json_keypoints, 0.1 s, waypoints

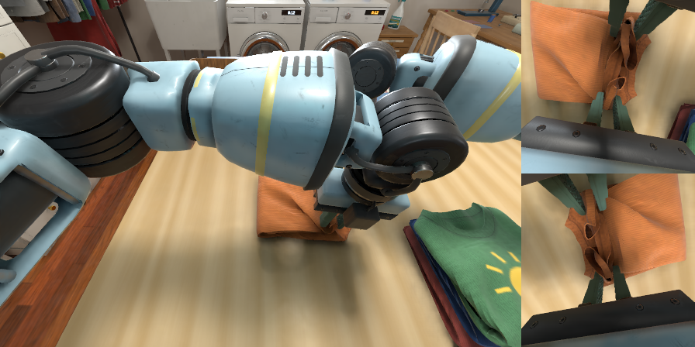R 529 -133 838, -11 9 -99, 8 99 8, 18. L 422 -124 838, 12 7 -99, -9 -99 -8, 18. Base. Camera 232 1 1172, 67 1 -75, 2 -100 0
{"right": {"points": [542.2, -144.0, 956.4, 527.8, -151.9, 836.0, 530.8, -113.9, 839.2]}, "left": {"points": [407.3, -133.0, 956.5, 419.9, -142.8, 836.1, 423.1, -105.3, 839.3]}, "base": [0.0, 0.0, 0.000]}

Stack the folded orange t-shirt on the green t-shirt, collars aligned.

{"right": {"points": [541.5, -152.6, 956.6, 526.7, -169.8, 837.2, 529.7, -131.8, 837.5]}, "left": {"points": [407.4, -142.3, 956.6, 418.7, -161.1, 837.1, 421.9, -123.5, 837.5]}, "base": [0.2, 0.2, 0.000]}
